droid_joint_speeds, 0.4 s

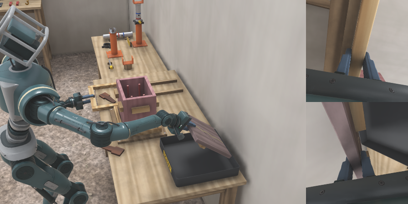R joints 79 61 -86 67 -96 29 105, 682 -469 237, 81 5 -59, -59 16 -79, 18. L joints 11 56 -67 82 -93 -56 64, 461 356 13, 100 -9 1, -1 -1 100, 25. Torso joints 373. Base. Camera -113 -1485 1241, 41 72 -56, 87 -50 0

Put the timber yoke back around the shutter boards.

[0.00, 0.01, 0.00, 0.01, 0.00, 0.00, 0.00, 1.00, -0.01, 0.09, 0.04, 0.16, 0.07, 0.03, -0.09, 0.99, 0.000, 0.000, 0.000, 0.000]
